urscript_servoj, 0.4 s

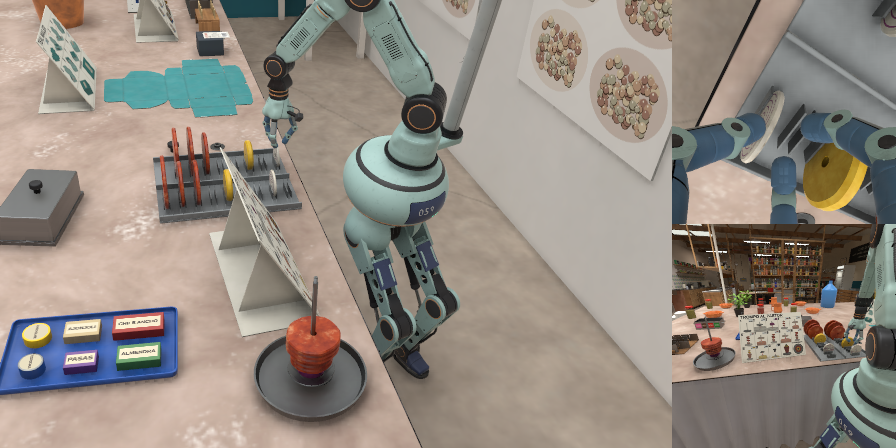R joints 139 33 118 9 36 -39, -364 -289 110, -2 0 -100, -31 -95 1, 28, tips 0 -23 146, 19 11 146, -19 11 146. Torso joints 237. Base. Camera 1196 -1258 1060, -65 51 -56, 58 81 6
servoj([2.4245, 0.5705, 2.0531, 0.1611, 0.6299, -0.6760])
rq_move(204)
set_thumb([0.000, -0.023, 0.146])
set_index([0.019, 0.011, 0.146])
set_middle([-0.019, 0.011, 0.146])
set_torso([0.237])
set_base([0.000, 0.000, 0.0000])

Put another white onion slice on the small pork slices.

servoj([2.4941, 0.6257, 1.9807, 0.1576, 0.6738, -0.6990])
set_index([0.018, 0.011, 0.146])
